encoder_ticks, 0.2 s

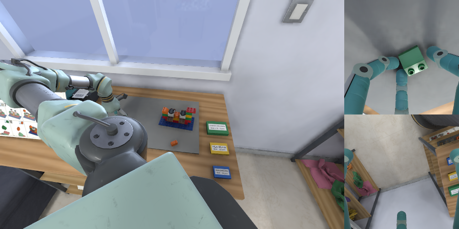R joints 113 35 -80 105 -116 136 114, 426 -153 382, 0 0 -100, 0 100 0, 142, tips 0 -82 147, 71 41 147, -71 41 147. L joints 80 122 -115 94 -105 66 -92, 62 686 25, 0 0 -100, 72 -69 0, 34, tips 0 49 146, 11 -7 147, -12 -6 146. Torso joints 336. Base. Head 59 46. Camera 64 71 611, 35 60 -72, 86 -51 0
3329,2446,1143,3239,724,3598,3344,142,0,-82,147,71,41,147,-71,41,147,2962,3431,738,3116,859,2796,1005,34,0,49,146,11,-7,147,-12,-6,146,336,0,0,2048,2723,2571

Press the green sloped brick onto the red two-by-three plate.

3329,2446,1143,3239,724,3598,3344,142,0,-82,147,71,41,147,-71,41,147,2962,3431,738,3117,859,2796,1005,22,0,33,147,10,-6,147,-11,-5,146,336,0,0,2048,2722,2571
